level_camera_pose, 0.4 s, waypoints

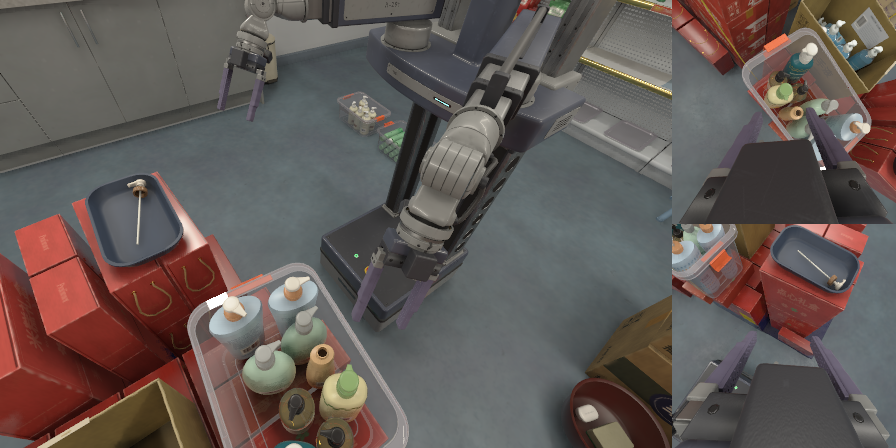R -223 439 724, -27 82 -51, -88 0 47, 80. L 99 452 198, -25 87 -42, -96 -26 3, 64. Camera 1473, 5 77 64, 100 -7 0
R444610431473582449412500547080 L525613300475587458404474503064

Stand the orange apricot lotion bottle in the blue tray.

L507620299495600493403494476061
